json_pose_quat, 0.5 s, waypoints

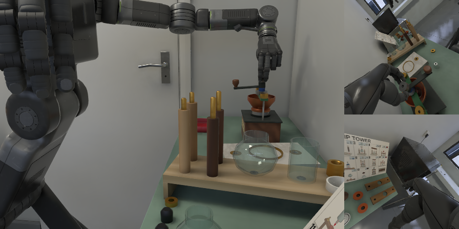R 289 -501 348, 0 0 -100, 50 -87 0, 96, tips 15 -12 123, 21 106 124, 4 106 125, -13 107 122, -28 104 102. L 588 280 228, 0 -1 -100, 4 100 -1, 25, tips 15 -26 124, 24 -66 125, 7 -66 125, -10 -40 66, -21 -39 60. Base. Camera 439 -759 377, -15 95 -26, 99 15 -3
{"right": {"position": [0.289, -0.501, 0.348], "rotation": [0.002, -0.966, -0.260, 0.001], "gripper": 0.096, "thumb": [0.015, -0.012, 0.123], "index": [0.021, 0.106, 0.124], "middle": [0.004, 0.106, 0.125], "ring": [-0.013, 0.107, 0.122], "little": [-0.028, 0.104, 0.102]}, "left": {"position": [0.588, 0.280, 0.228], "rotation": [0.002, -0.018, -1.000, 0.005], "gripper": 0.025, "thumb": [0.015, -0.026, 0.124], "index": [0.024, -0.066, 0.125], "middle": [0.007, -0.066, 0.125], "ring": [-0.010, -0.040, 0.066], "little": [-0.021, -0.039, 0.060]}, "base": [0.000, 0.000, 0.000]}

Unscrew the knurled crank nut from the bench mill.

{"right": {"position": [0.288, -0.501, 0.348]}, "left": {"position": [0.588, 0.281, 0.228], "rotation": [0.001, 0.123, -0.992, 0.003], "gripper": 0.005, "thumb": [0.017, -0.052, 0.116], "index": [0.022, -0.052, 0.121], "middle": [0.005, -0.053, 0.120], "ring": [-0.010, -0.040, 0.062], "little": [-0.021, -0.039, 0.057]}}
